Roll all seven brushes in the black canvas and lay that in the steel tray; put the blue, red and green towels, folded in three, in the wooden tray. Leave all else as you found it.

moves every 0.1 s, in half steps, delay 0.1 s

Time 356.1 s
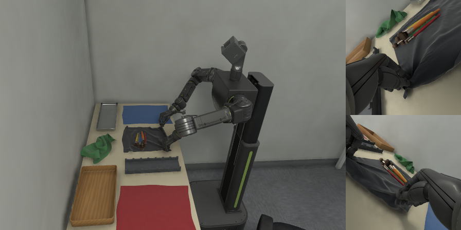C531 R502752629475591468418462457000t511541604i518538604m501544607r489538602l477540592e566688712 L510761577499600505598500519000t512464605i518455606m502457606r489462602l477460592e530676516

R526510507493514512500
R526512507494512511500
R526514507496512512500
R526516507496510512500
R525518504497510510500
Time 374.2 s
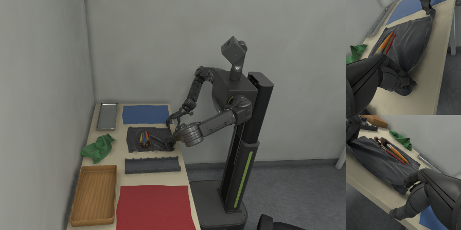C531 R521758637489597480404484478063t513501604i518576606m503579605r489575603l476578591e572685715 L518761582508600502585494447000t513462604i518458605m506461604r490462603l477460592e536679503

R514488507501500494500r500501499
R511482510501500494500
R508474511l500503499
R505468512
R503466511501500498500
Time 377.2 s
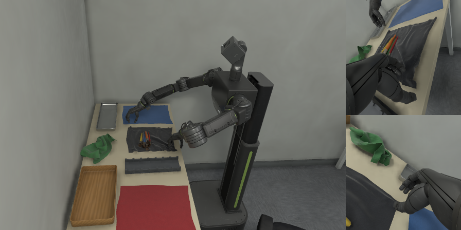C531 R448747629490598481402487486027t512519605i517560605m504560605r490560602l477562592e535698686 L525752577507600502585495447053t512494605i517428605m503428605r490427602l477427592e540674495

hold
hold
L503500499
hold
hold
hold
R502498501
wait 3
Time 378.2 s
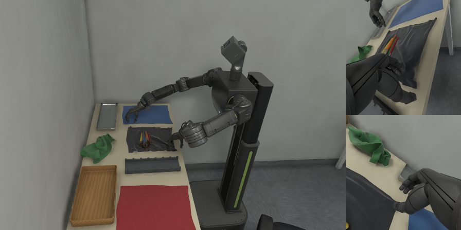C531 R448748629489598481402486486028t512519605i517560605m504560605r490560602l477562592e535698686 L525752577507600502585495447053t512494605i517428605m503428605r490427602l477427592e540674495

R503500499 L491498495500494500500t500495500i500506500m500506500r500506500l500506500e496492503
L479498493499488502500t500490500i500512500m500511500r500511500l500511500
R502502496503500499500 L462496487501478503500t500489500m500511500r500511500l500510500
R502504496 L448496482500470504500t500496500i500505500m500505500r500505500l500504500
R500504496 L437496478500464504500t500496500i500502500m500503500r500503500l500502500
R502504496501500498500 L431496477500462504500i500501500e495498506
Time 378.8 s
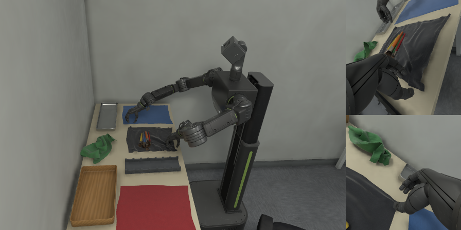C531 R448748629489598482402487486028t512519605i517560605m504560605r490560602l477562592e535699686 L519752575506600503590496457032t512484605i517439605m503439605r490438602l477437592e540673496

R500504496502500496500 L428494478500460504500t501488497i500507499m500504499
R500506496 L428494478500460504500t500497499i500501500m500501500
R501508494502500496500 L428496478500460504500t500501500
R501512494502500496500 L428500478499462506500
R499518493504500493500 L423510482495462504500e481512535
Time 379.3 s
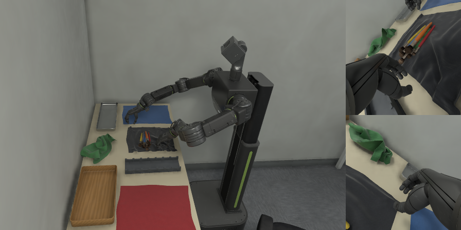C531 R447750628491598483402489486028t512519605i517560605m504560605r490560602l477562592e534699684 L503751570503600504599498486024t513478604i517442605m503441605r490440602l477438592e539674498

R499528493505500491500 L422522486495464502500e477512544
R497538492505500491500 L430530491495470502500
R499542493504500493500 L446536494495476502500
R501542494 L470534498
R502536496 L489530499
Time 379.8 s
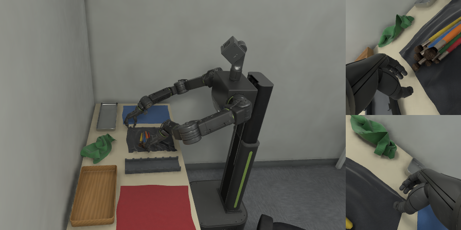C531 R447757627497599485401495486028t512519605i517560605m504560605r490560602l477562592e532701679 L486756567501600501599499511027t512481604i517441605m503441605r490440602l477438592e535677506

R503524499 L500518500
hold
hold
hold
hold
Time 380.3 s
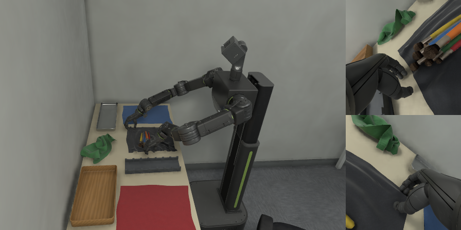C531 R447761626498599486401496485027t512519604i517560605m504560605r490560602l477562592e532702677 L485760567500600500599500514027t512481604i517441605m503441605r490440602l477438592e534680508

hold
Rm499500500
L500500500
Rt501499500
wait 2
Rt500504500i500496500m500495500r500495500l500496500 L501498507
L500498513
Ri500496500r500495500l500496500 L500498518
Rt500503500i500496500m501496500r500495500l500495500 L500498518
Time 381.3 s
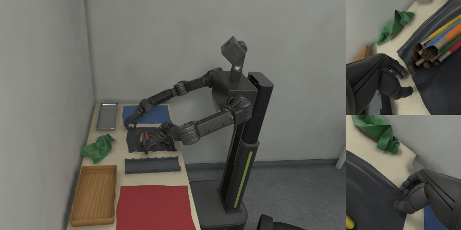C531 R447761626498599486401496485021t513522604i517556605m503555605r490556602l477558592e532702677 L485760569500600500599500514027t512481604i517441605m503441605r490440602l477438592e534681509

R503504499t500503500i500496500m500496500r500495500l500495500 L499498520
Rt500503500i500496500m500496500r500495500l500495500 L497500519
Rt500503500i500496500m500496500r500495500l500494500 L498500517
Rt500504500i500496500m500496500r500495500l500494500 L498500517
Ri500496500m500496501r500495500l500494500 L501500512
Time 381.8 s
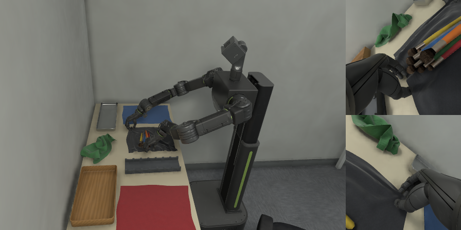C531 R447761626498599486401496485012t513525604i517550605m503549604r489548602l477550592e532702677 L484760573500600500599500514027t512481604i517441605m503441605r490440602l477438592e533682512

Rt500504500i500495500m500497501r500495500l500494500
Rt499504500i500495500m500496501r500495500l500494500 L502498501
Rt499504500i500495500m500496501r500495500l500494499
Rt499504500i500495499m500496500r500495500
Rt500505500i500494499m500496501
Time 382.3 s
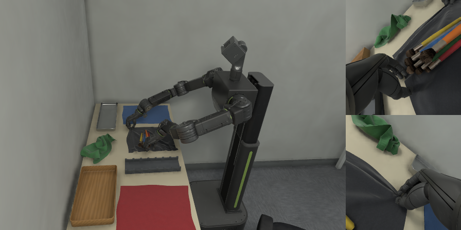C531 R446761626498599486401496485000t513530604i517544606m503541605r489541602l477541592e532702677 L484760574500600500599500514027t512481604i517441605m503441605r490440602l477438592e532682514

Rt500506500
Rt500502499i500496499m500501500
Rt501514496i499494498m500497499 L500494496e498492499
Rt502525490i498488495m501494497 L500482491502500501500e498482490
Rt504533484i498483492m501491496 L490470485
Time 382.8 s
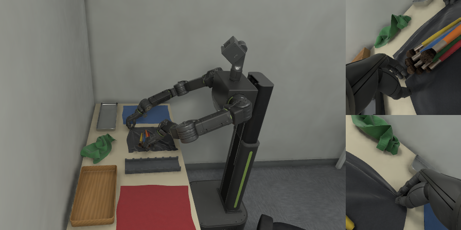C531 R446761626498599486401496485000t513530605i517542605m503540605r489538602l477540591e532702677 L484759574500600500599500514027t512481604i517441605m503441605r490440602l477438592e532682514

Rt504533483 L466464482504498502500
L439468486505496503500
Rm500491495 L415480489505494503500
L401490495504494505500e486500540
L400500497503494506500e484506552
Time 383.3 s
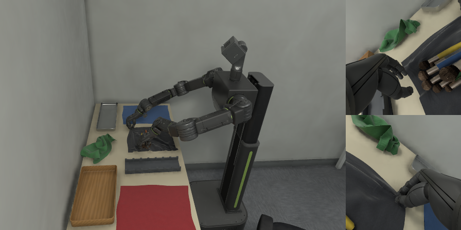C531 R446761626498599486401496485000t514531605i518542605m504539605r489538602l477540591e532702677 L472754571499600503599501516027t512481604i517441605m503441605r490440602l477438592e532678513

L412510499503494506500
L441528501
L468540501
L487542502
L495534502
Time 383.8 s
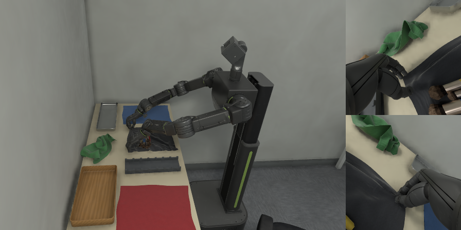C531 R446761626498599486401496485000t514531605i518542605m504539605r489538602l477540591e532702677 L457759571496600505598503519027t512481604i517441605m503441605r490440602l477438592e529682523

L499520502
hold
hold
hold
Lt501497500i500504500m500505500r500504500l500505500
Lt501496500r500505500
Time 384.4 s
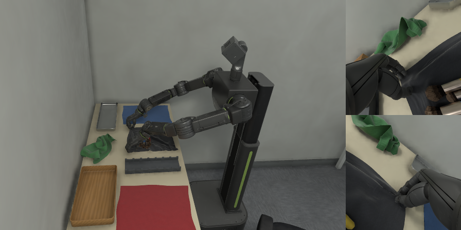C531 R447761626498599486401496485000t514531605i518542605m504539605r489538602l477540591e532702677 L457761571496600505598503519027t512481604i517441605m503441605r490440602l477439592e530684525

Li500504500m500505500r500505500l500505500
Lt500497500i500504500m500505500r500505500l500505500
Lt500497500i500504500m500505500r500505500l500505500
Li500505500m500505500r500505500l500506500
Lt500497500i500505500m500505500r500505500l501506500
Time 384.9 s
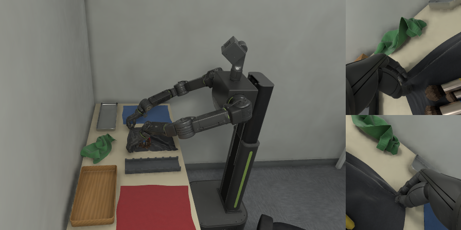C531 R447761626498599486401496485000t514531605i518542605m504539605r489538602l477540591e532702677 L457761571496600505598503519015t512477604i517448605m503450605r490448602l476447592e530684525

Lt500496500i500505500m500505500r500505500l501506500
Li500505500m500505500r500505500l500506500
Lt500496500i500505500m500504500r500505500l500505500
Lt500496501i500505500m500504501r500505500l500506500
Lt500496500i500506499m500504500r500505500
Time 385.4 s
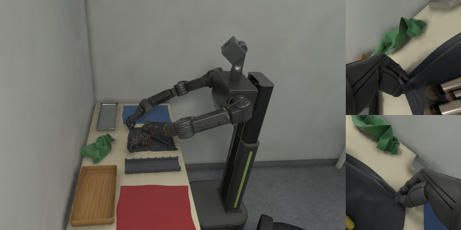C531 R447761626498599486401496485000t514531605i518542605m504539605r489538602l477540591e532702677 L457761571496600505598503519005t512473604i517455606m503457605r490456602l477456592e530684525

Lt500494500i500506498m500505500r500505500
Lt500493500
Lt501494498i500502499m501501499
Lt502483494i499507497m501504498
Lt503474488i499513494m501507496
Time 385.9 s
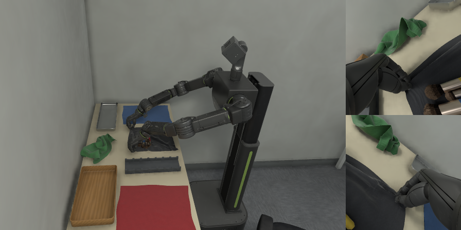C531 R447761626498599486401496485000t514531605i518542605m504539605r489538602l477540591e532702677 L457761571496600505598503519000t512471605i517459605m503461605r490462602l477460592e530684525

Lt503473487i499514493m501508496
hold
hold
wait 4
R509494500499502502500 L507494499501500503500
R515484501499502506500 L513484500501502507500
